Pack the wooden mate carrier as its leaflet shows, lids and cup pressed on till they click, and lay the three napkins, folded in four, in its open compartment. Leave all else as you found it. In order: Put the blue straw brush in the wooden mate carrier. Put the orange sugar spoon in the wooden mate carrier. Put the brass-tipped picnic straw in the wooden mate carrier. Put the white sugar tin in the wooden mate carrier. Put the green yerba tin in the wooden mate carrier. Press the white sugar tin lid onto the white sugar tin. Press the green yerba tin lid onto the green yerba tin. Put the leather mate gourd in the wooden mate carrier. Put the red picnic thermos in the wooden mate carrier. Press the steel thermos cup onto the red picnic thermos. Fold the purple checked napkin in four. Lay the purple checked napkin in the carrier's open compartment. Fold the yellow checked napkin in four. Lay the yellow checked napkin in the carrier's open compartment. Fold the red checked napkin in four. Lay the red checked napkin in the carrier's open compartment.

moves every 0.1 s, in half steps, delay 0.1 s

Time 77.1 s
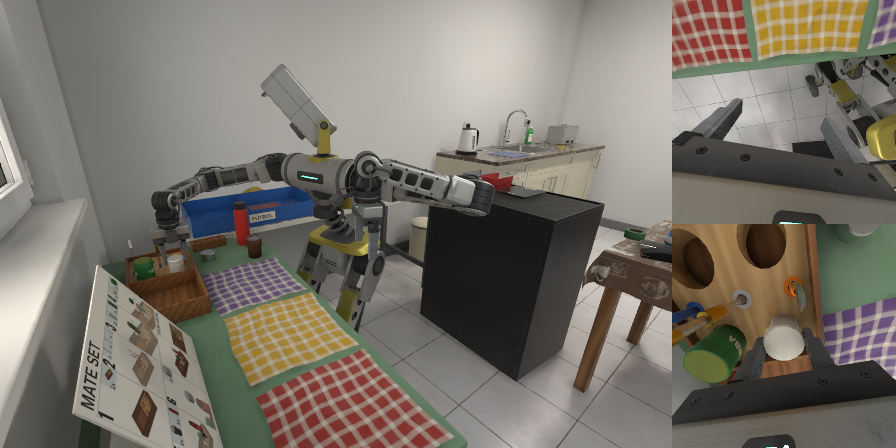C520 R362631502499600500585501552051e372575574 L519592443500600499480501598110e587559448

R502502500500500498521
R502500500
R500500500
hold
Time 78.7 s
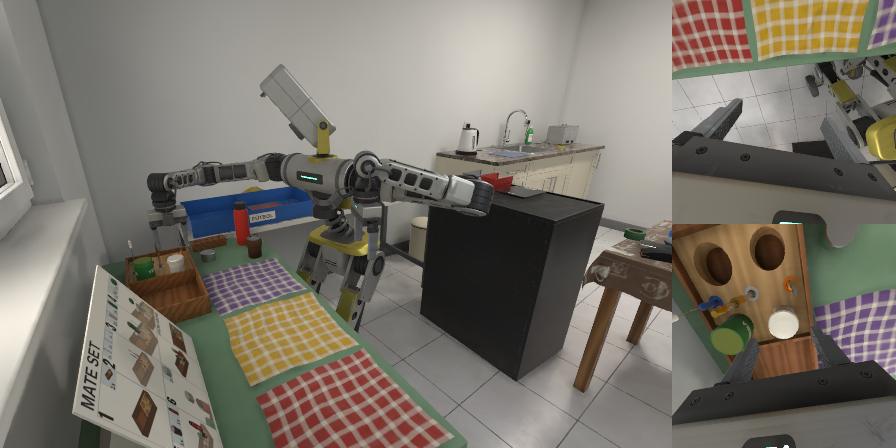C520 R362611503500600500585500552075e371568573 L519592443500600500480500598110e587559448

R468434521
R443458539
R426480552
R419494557500500500504
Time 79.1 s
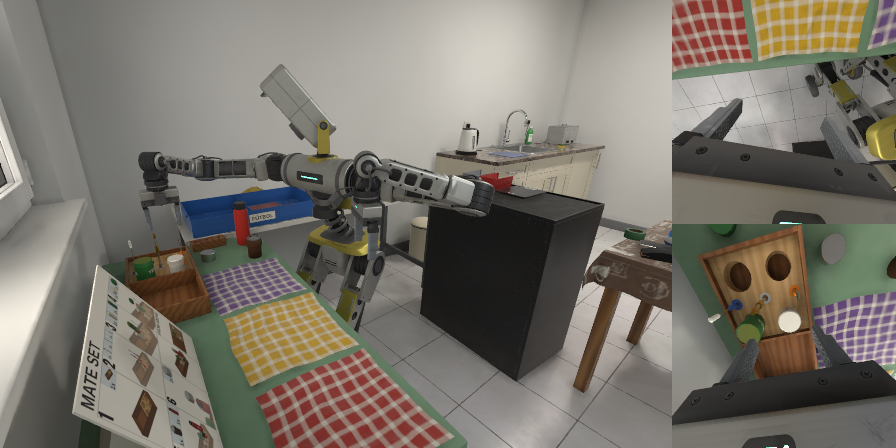C520 R353598509501600500585500552075e371564577 L519592443500600500480500598110e587559448

R417500557
R417502557
R417502557
R417504557502500502503
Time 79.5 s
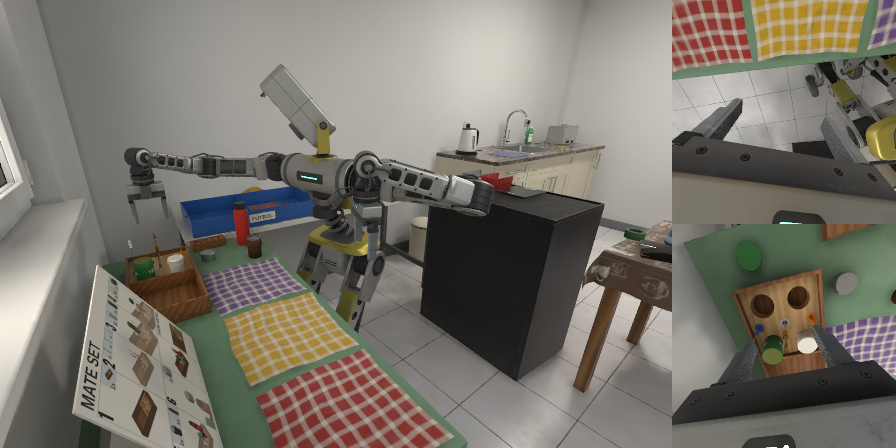C520 R335598521501600500585499552079e371563581 L519592443500600499480501598110e587559448

R421516556
R426532552
R437554546
R449570538
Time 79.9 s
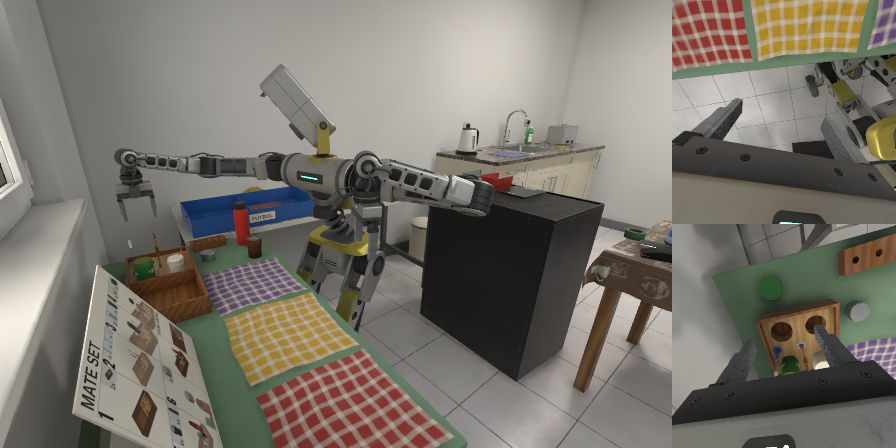C520 R319603533501600500585500552082e371564580 L519592443500600499480501598110e587559448

R463574528
R475570518
R486566510
R495566505
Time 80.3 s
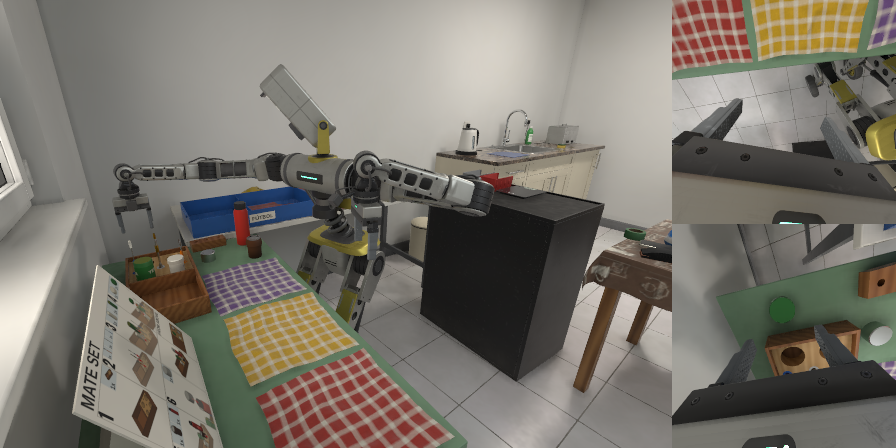C520 R311618539500600500585500552082e371568579 L519592443500600500480500598110e587559448

R498566502
R500566500
R500566498
R500566500
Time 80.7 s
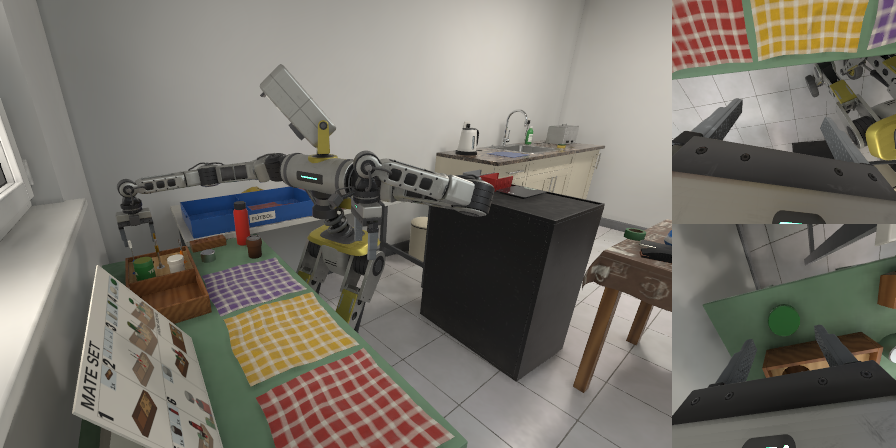C520 R311633539500600500585500552082e372573577 L519592443500600500480500598110e587559448

R500562500
R500556500
R500544500
R500528500
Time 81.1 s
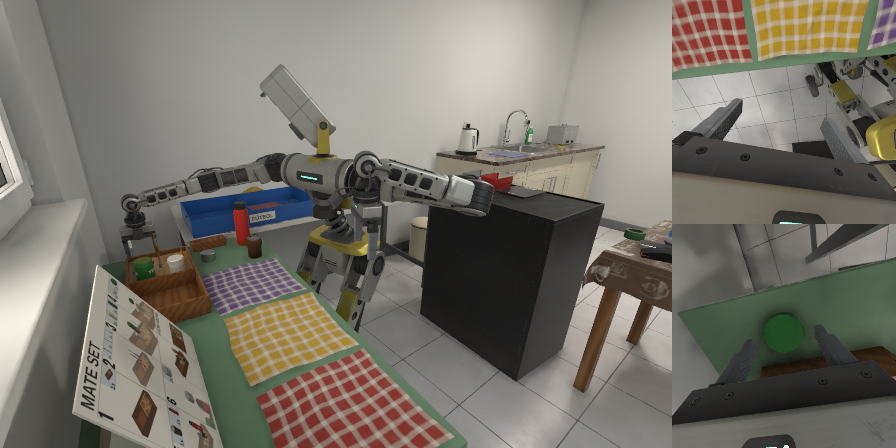C520 R311646539500600500585500552082e372578575 L519592443500600500480500598110e587559448

R500514500
hold
hold
hold
